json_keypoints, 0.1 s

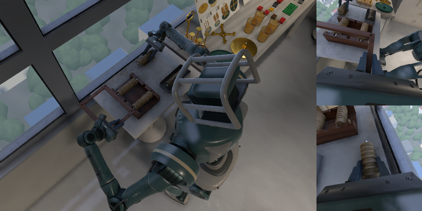R 563 -345 790, 14 75 -65, 98 -18 0, 41. L 391 131 888, -14 -81 -56, -98 18 -1, 16. Base. Camera 10 431 1977, 23 -40 -89, -83 -56 4
{"right": {"points": [546.8, -434.7, 868.0, 533.3, -339.5, 790.1, 593.0, -350.4, 790.0]}, "left": {"points": [408.1, 228.6, 955.1, 373.5, 134.0, 887.6, 408.5, 127.7, 887.9]}, "base": [0.0, 0.0, 0.000]}

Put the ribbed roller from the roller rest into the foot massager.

{"right": {"points": [546.8, -435.3, 892.3, 538.1, -340.4, 815.1, 588.3, -349.5, 815.1]}, "left": {"points": [407.9, 228.9, 955.4, 381.2, 132.7, 887.9, 400.9, 129.2, 888.2]}}
